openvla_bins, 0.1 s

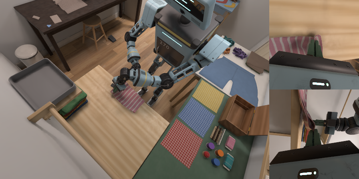R -88 -77 1057, -48 66 -58, 56 -27 -78, 3. L -161 11 986, -45 56 70, -55 -79 28, 2. Base. Camera 1709, 14 -46 -87

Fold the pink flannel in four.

132 128 123 136 118 135 2 132 128 124 130 128 127 0 128 128 128
